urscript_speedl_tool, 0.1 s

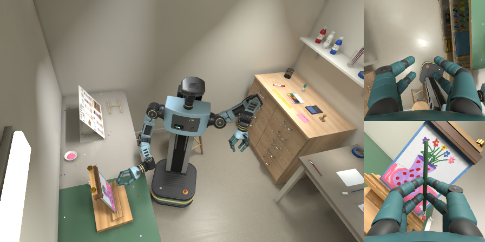R -225 1350 788, -78 7 -62, -51 -64 57, 1, tips 20 -7 131, 19 10 131, -19 9 130, -19 -8 130. L 479 1135 944, -4 95 -30, -98 -9 -15, 36, tips 19 26 131, 19 -26 131, -19 -26 131, -19 26 131. Base. Camera 1589, 8 70 71, 99 -12 0

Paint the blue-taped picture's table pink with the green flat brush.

speedl(in_tool([-0.148, 0.209, 0.070, -0.22, -0.46, 0.54]), a=5) # right
rq_move(255) # right
set_thumb([0.000, 0.000, 0.000]) # right
set_index([0.000, 0.000, 0.000]) # right
set_middle([0.000, 0.000, 0.000]) # right
set_ring([0.000, 0.000, 0.000]) # right
speedl(in_tool([0.000, 0.000, 0.000, 0.00, 0.00, 0.00]), a=5) # left
rq_move(172) # left
set_thumb([0.000, 0.000, 0.000]) # left
set_index([0.000, 0.000, 0.000]) # left
set_middle([0.000, 0.000, 0.000]) # left
set_ring([0.000, 0.000, 0.000]) # left
set_base([0.000, 0.000, 0.00])
